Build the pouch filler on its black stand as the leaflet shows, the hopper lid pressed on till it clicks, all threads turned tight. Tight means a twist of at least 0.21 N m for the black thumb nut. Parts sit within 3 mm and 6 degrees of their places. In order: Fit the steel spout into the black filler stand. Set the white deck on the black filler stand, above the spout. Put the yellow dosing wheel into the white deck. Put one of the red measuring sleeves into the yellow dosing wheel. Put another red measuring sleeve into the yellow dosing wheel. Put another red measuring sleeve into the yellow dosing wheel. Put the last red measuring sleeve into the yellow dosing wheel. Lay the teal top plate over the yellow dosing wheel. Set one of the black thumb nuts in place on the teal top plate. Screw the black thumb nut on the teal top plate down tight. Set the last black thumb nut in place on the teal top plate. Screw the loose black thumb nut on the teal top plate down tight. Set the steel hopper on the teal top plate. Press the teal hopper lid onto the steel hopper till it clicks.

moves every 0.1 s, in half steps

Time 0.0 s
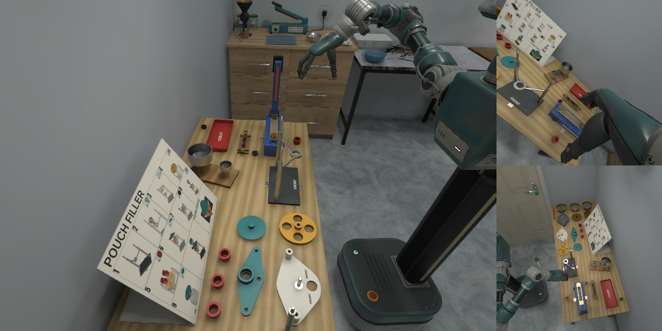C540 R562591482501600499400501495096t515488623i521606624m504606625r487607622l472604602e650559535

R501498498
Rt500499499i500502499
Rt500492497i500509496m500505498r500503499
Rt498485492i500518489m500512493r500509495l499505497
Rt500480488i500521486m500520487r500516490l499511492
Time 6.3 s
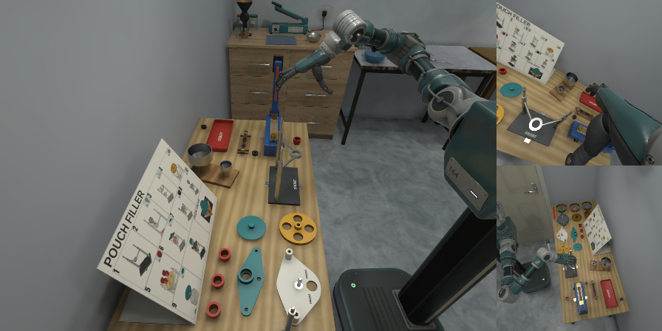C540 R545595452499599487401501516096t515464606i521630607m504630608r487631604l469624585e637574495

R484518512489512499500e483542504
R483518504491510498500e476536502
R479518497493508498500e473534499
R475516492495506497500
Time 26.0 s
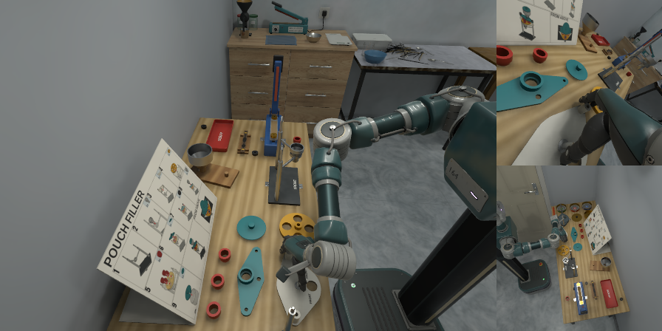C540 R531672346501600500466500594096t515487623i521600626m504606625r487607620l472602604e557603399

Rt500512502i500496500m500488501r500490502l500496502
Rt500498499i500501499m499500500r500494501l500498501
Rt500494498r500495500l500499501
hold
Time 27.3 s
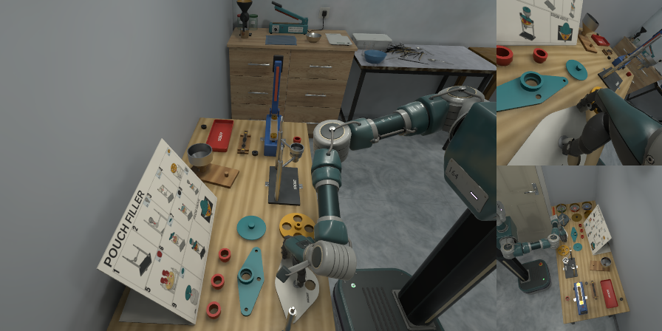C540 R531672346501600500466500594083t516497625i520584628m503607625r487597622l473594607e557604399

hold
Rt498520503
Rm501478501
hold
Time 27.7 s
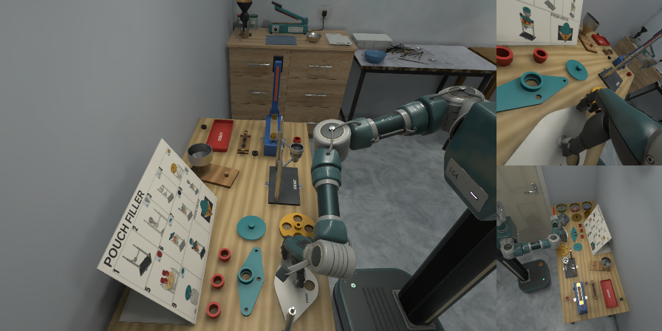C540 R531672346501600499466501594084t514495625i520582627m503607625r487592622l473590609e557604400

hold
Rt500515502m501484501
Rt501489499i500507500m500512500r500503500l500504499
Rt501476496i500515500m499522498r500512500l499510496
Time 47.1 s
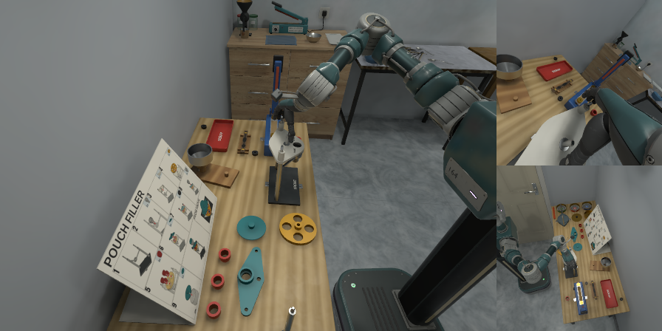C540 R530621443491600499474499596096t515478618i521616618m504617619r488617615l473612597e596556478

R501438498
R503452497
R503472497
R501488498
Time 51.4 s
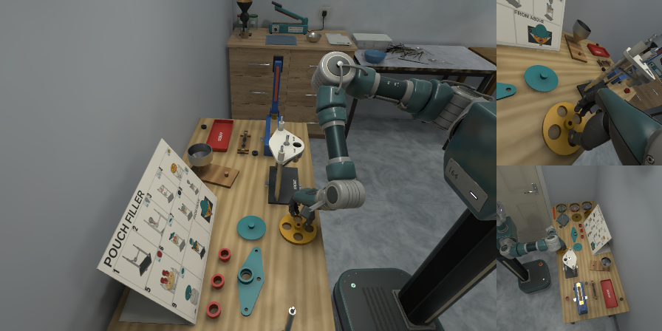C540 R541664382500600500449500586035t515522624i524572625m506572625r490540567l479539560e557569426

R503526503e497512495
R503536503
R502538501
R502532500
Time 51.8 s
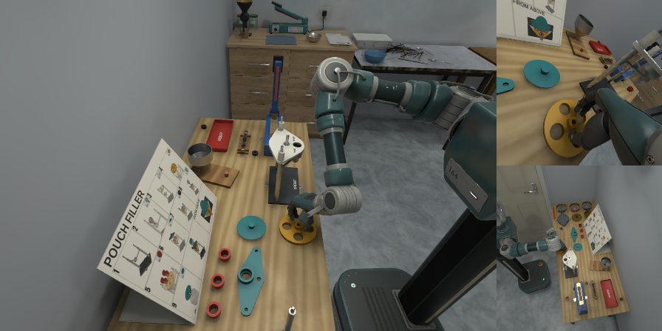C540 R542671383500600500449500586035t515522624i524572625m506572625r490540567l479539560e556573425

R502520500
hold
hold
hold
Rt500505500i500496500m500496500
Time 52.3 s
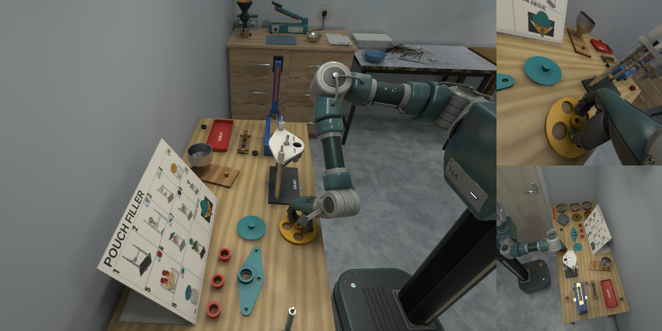C540 R542673383500600500449500586035t515522624i524572625m506572625r490540567l479539560e556575424

hold
Rt500505500i500496500m500496500
Rt500504500i500496500m500496500
R501500498t500504500i500496500m500496500
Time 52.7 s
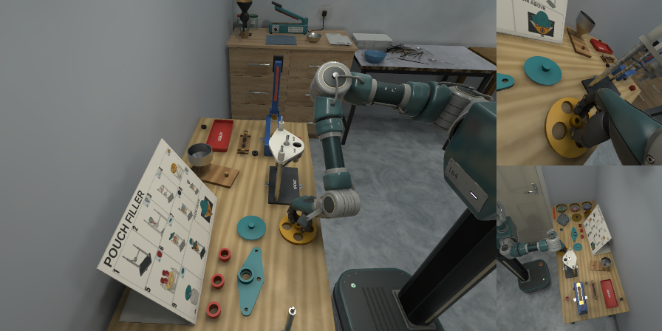C540 R542673383500600500449500586025t515527624i524568625m506567625r490540567l479539560e556575424

Rt500504500i500496500m500496500
Rt500504500i500496500m500496500
Rt500499500i500496500m500496500
Ri500498500m500501500
Rt500507498i499498499m500498499r500500499l500500499
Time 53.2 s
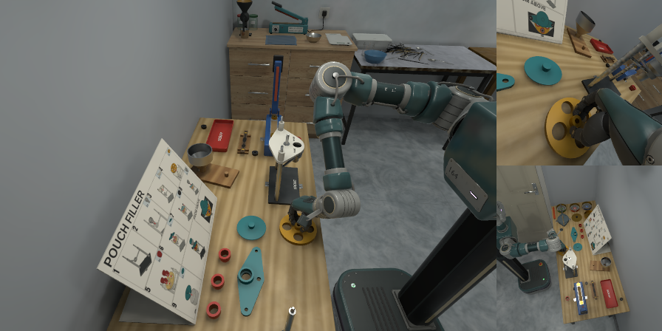C540 R542673383500600500449500586019t515528625i524562625m506563625r490540567l479539560e556575424

Rt501515496i499497499m500496498r500500497l500500497
Rm500495498
R502492500t501512497i499495499m500494498r500500497l501500497
R502478500t501511497r500500497l501500498
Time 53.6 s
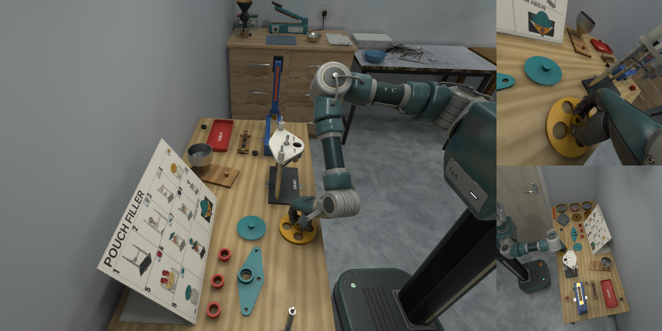C540 R542673383500600500449500586016t515532624i524563625m506563625r490540563l479540557e556574424

R501454498r500500497l501500498
R501424498r500500497l500500498
R501398498i499494498m500493497r500500497l500500498
R501382498t501513496i499493498l500500498
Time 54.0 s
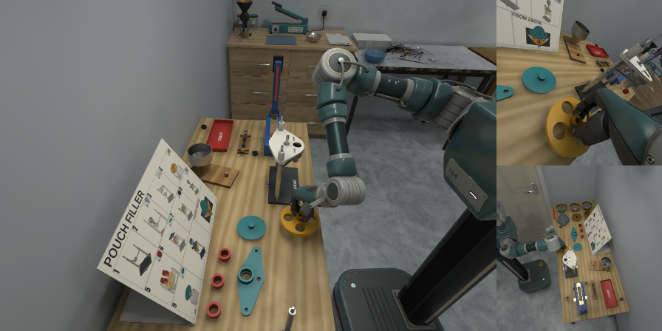C540 R542659383499600500449500586016t515532624i523563625m506563625r490540560l479540554e559565428

R501374498t501515495m500492496r500501497l500501498
R502372500t501516495i499493498l500501498e535424524
R500372502m499492497e539426525
R501374506r500501499l500501499e542434529
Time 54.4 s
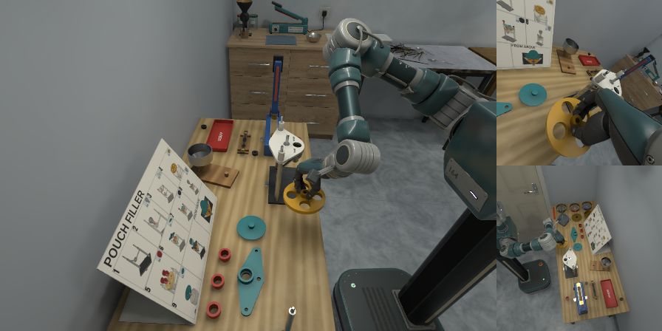C540 R541633383499600500449500586016t515532624i523563625m506563625r490540557l478541552e566549434

R499378519e547444540
R496384540
R490400568t501515495r499502499
R488422592502498500500
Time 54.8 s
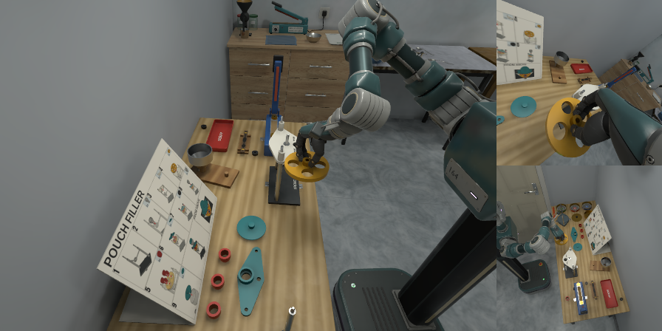C540 R540609391500600500449500586016t515532624i523563625m506563625r490542556l478542551e577539445

R484448609
R484468617502498501500e565518597
R482480620500498502500e567528595
R483488622500496502500e567540588
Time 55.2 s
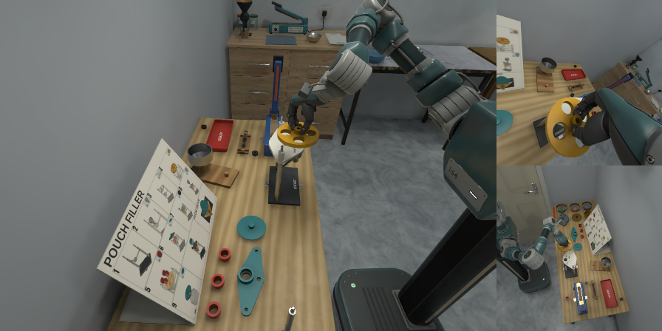C540 R536601416499600500447500585015t515532624i523563625m506563625r490543556l478542551e590542465

R485510607e555546573
R491542579502498501500
R494556543
R498548515
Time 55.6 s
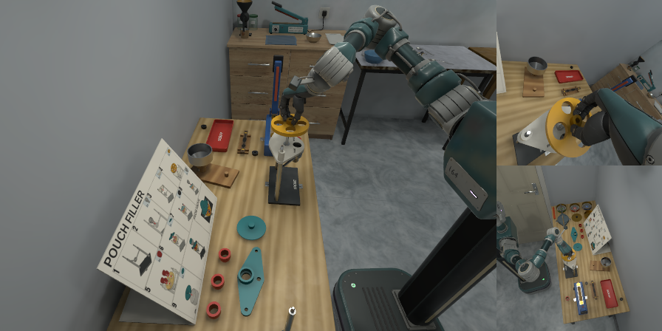C540 R534608433499600500446500584015t515532624i523563625m506563625r490543556l478542551e598551477

R500528500
R503512497
hold
hold
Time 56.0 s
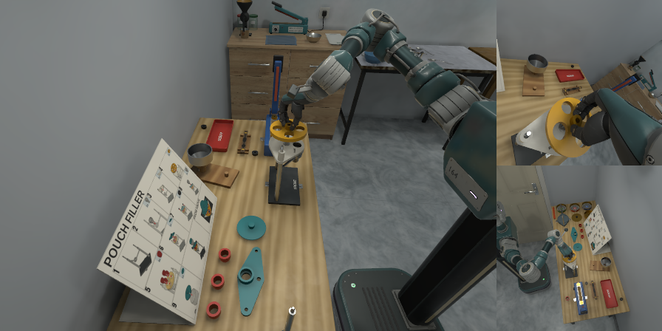C540 R534612434499600500446499584015t515532624i523563625m506563625r490543556l478542551e597553478

hold
hold
hold
R503496495
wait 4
R501502498
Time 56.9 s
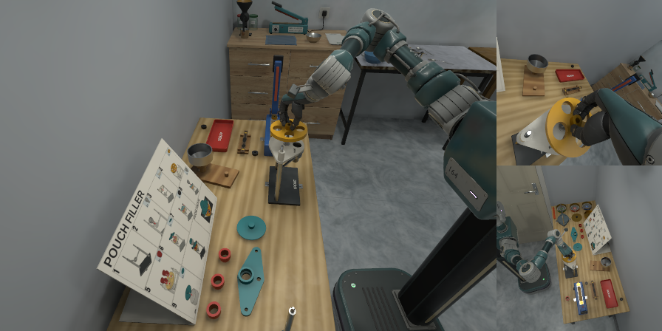C540 R534612433499600500446499584015t515532624i523563625m506563625r490543556l478542551e597553477

R503504497500502502500
R503506497501502504500t500514495i499492497
R503506497501502504500
R501508498
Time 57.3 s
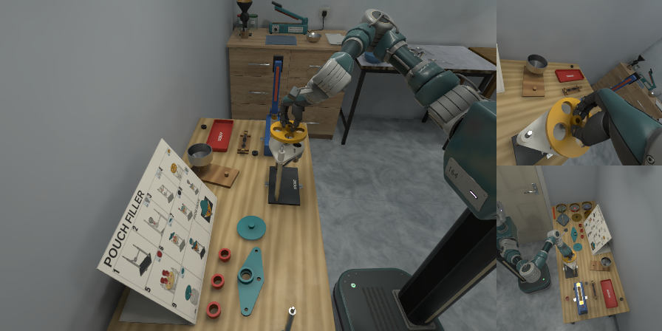C540 R534613433497600501447498585015t514532624i523562625m506563625r490543556l478542551e597553477

R501508498
R501508498
R503508497
R503510497
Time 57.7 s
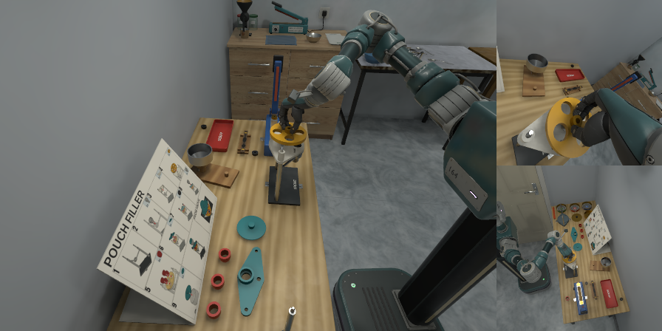C540 R534615433497600501447498585015t514532624i524562625m506563625r490543556l478542551e596554477

R501510498
R501510498
R501510498
R501510498
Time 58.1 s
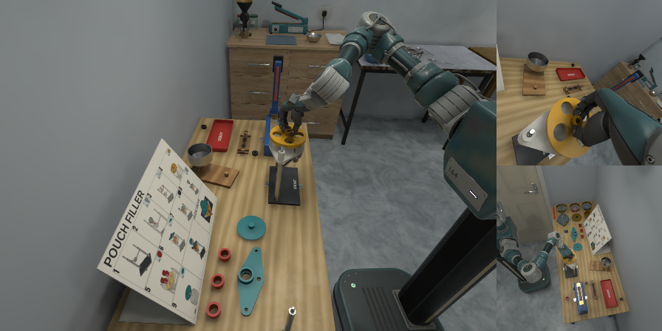C540 R534617433497600501447498585015t514532624i524562625m506563625r490543556l478542551e596555477

R501508498t503515496i499494498
R503508497
R503510497
R503510497
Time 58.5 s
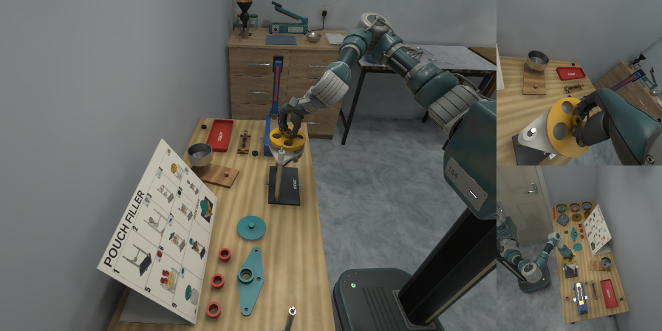C540 R534620433497600501447498585015t515532624i524562625m506563625r490543556l478542551e595556477

R501510498
R501510498
R501510498
R501508498
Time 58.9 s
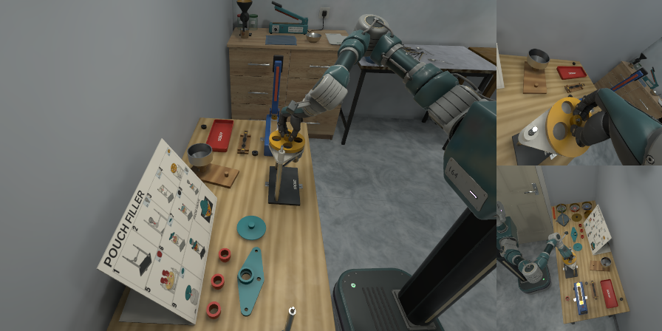C540 R533623433497600501447498585015t515532624i524563625m506563625r490543556l478542551e595557477

R503508497
hold
hold
R501498498
Rt501514496i499492498m500491496
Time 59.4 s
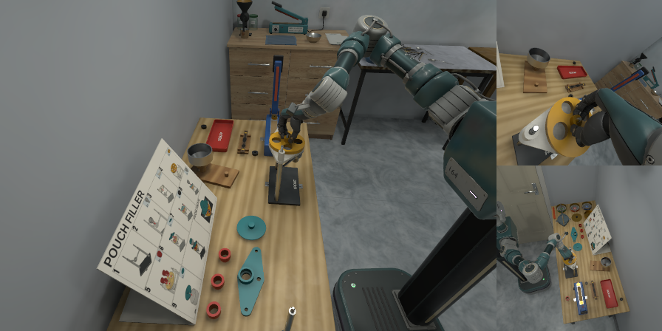C540 R534624433497600501447498585015t515532624i524563625m506563625r490543556l478542551e594557477

R501500498t501511497i499494498m500493497
Rt500504499i500498499m500498499
Rt500499500i500501500m500501500
Rt500499500i500502500m500501500
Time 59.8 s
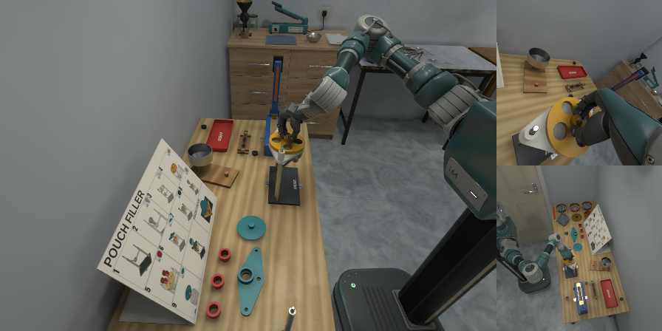C540 R534624433497600501447498585018t515531624i524564625m506565625r490543556l478542551e594557477

Rt500498500i500502500m500502500
Rt500498500i500502500m500502500
Rt500494500i500506500m500506500r500499501l500499501
Rt500488500i500511500m500510500r500497503l500498504
Rt500488500i500510500m500510500r500498506l500499503
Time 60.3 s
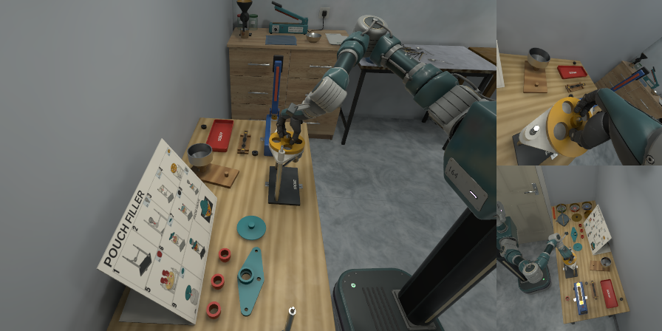C540 R533624433497600501447498585036t515522624i524573625m506573625r490541558l478540554e594557477

Rr500499504l501498503
Rr500500503l501499504
Rr500500502l501499504
Rr500500502l500501503
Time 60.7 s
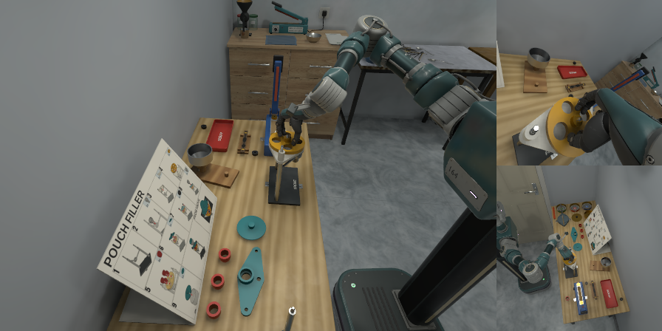C540 R533624433497600501447498585045t515516624i524577625m506577625r490540563l478539558e594557477

Rr500500502l501500502
Rr500500502
Rr500500502
R501496498r500500502
R503484497e509488502
R506470500
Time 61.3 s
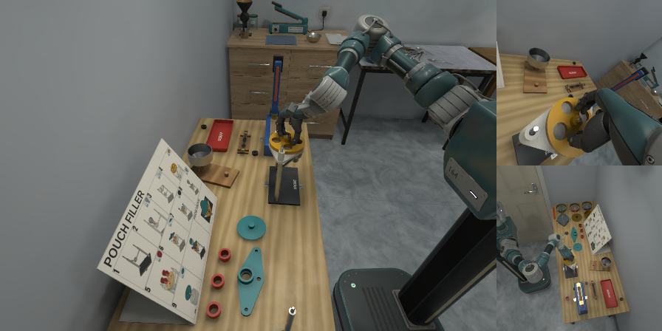C540 R533623433497600500447498585046t515516624i524577625m506577625r490540566l479539560e595556477

R526462514
R549466533
R578492555
R594522569500500498500
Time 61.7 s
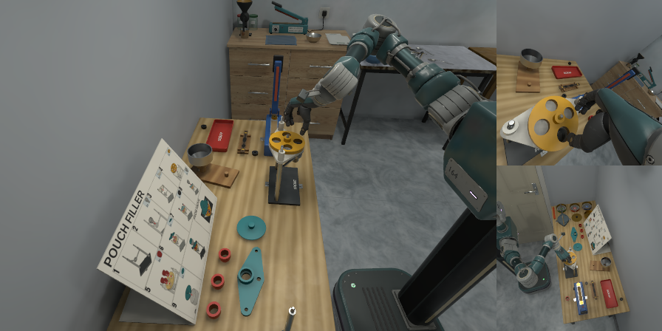C540 R542617439497600500447498585046t515516624i524577625m506577625r490540566l479539560e606559484

R594538580
R584540588
R566542601501500498500
R545542613e634618510
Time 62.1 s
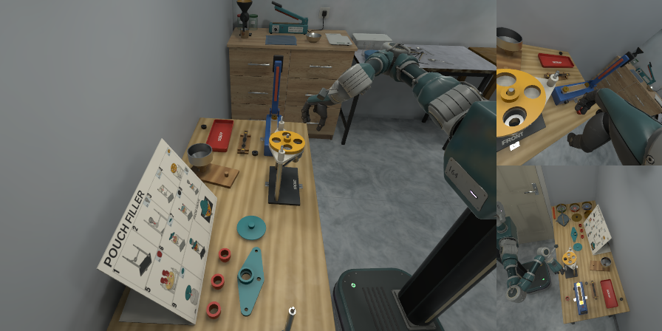C540 R559626458497600500446499584046t515516624i524577625m506577625r490540566l479539560e632585495

R520538621501502496500
R502536625
R489538622
R484550617502500500500e541524492
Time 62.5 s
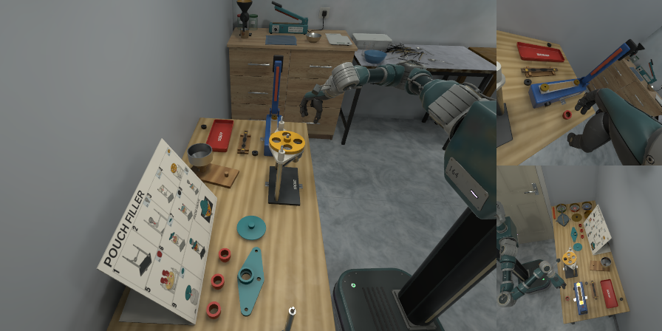C540 R561634483500600499447500585046t515516624i524577625m506577625r490540566l479539560e651597494

R484570601e525516494
R487592580502500500500e514498499
R492602549e501474504
R493598522e485462508
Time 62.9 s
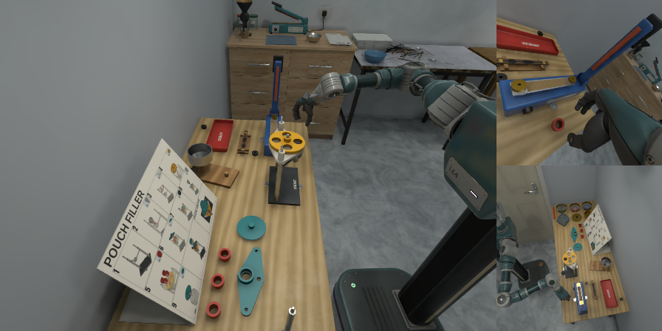C540 R558651501501600500447500585046t515516624i524577625m506577625r490540566l479539560e654596494

R495576503500498502500e479466507
R497548497
R499522496
hold
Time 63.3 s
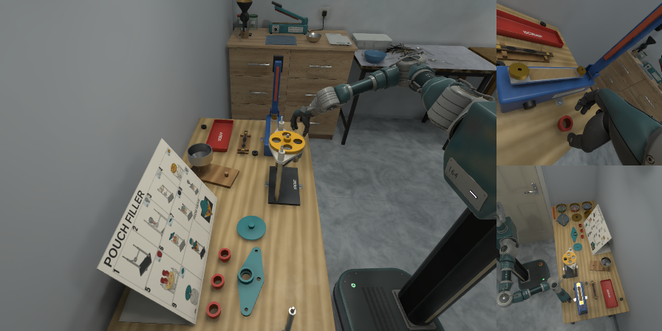C540 R558663502500600500446500584046t515516624i524577625m506577625r490540566l479539560e651592495

hold
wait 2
R499508496
R499520494
R497534495e476486504
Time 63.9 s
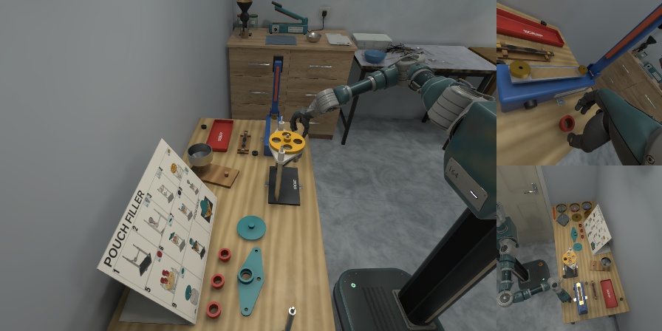C540 R557665502500600500446500584046t515516624i524577625m506577625r490540566l479539560e649591495

R497542495e472480505
R499538496e472486503
R500528498e482492502
R501514498
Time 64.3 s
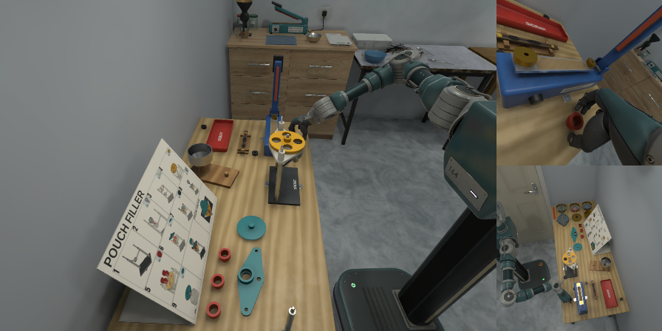C540 R557673501500600500447500585046t515516624i524577625m506577625r490540566l479539560e644588496

hold
hold
Rt500503500i500498500m501497500
Rt500505500i500496500m501495500
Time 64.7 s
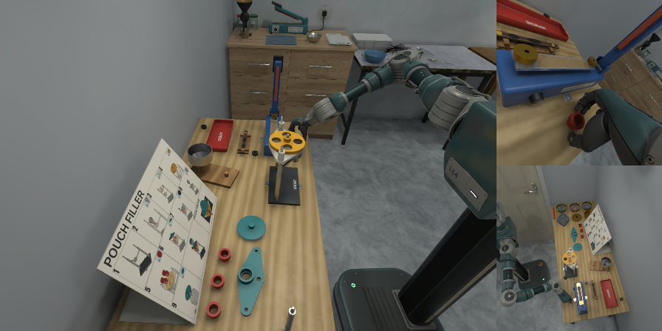C540 R557674501500600500447500585043t515517624i524576625m506576625r490540566l479539560e644588496

Rt500505500i500496500
Rt500505500i500496500m500495500
Rt500504500i500496500m500495500
Rt500504500i500496500m500495500
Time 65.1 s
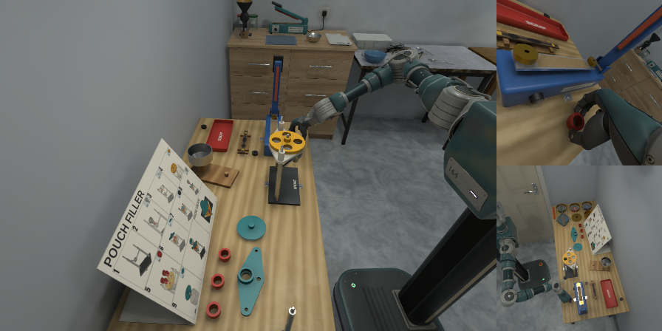C540 R557674501500600500447500585032t515523624i524570625m507570625r490540566l479539560e644588496

Rt500504500i500496500m500495500
Rt500499500i500496501m499500500
Rt500504499i499500500m500498499
Rt501511498i499498499m500496498r500501498l500501498
Rt501515497i499497499m500494498r500500497l501500497
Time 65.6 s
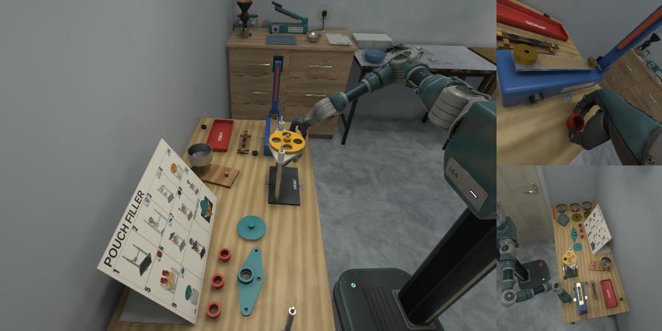C540 R557673501500600500447500585030t515523624i524569625m506569625r490540566l479539559e644588496

Rt501513497i500495499r500500497l501500497
R501496498t501513497i499493499m500493498r500500497l501500497
R501484498m500492498r500500497
R501468498i499493498r500500497l500500498
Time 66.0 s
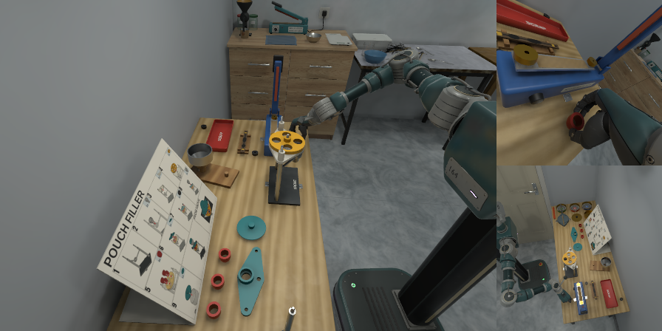C540 R557673501500600500447500585029t515525624i524569626m506569625r490540562l479539556e644588495

R502438500r500500497l500500498
R501408498t500513497l500500498
R502384500r500501497l500501498
R501374498t500514497l500501498e526508496
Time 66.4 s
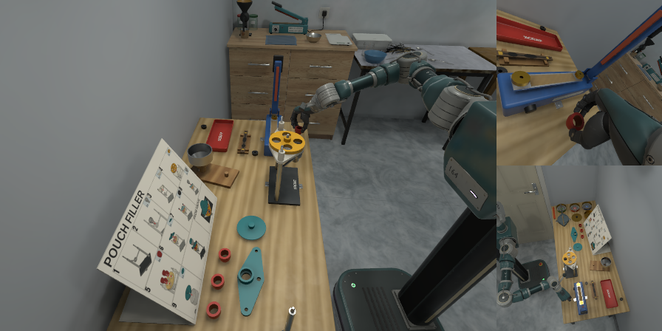C540 R557655501500600500447500584029t515525624i524569625m507568626r490540558l479540553e651589495

R500370494e512508497
R501372487e502504500
R504380466r500501499l500501499e488502501
R505392439500502500500
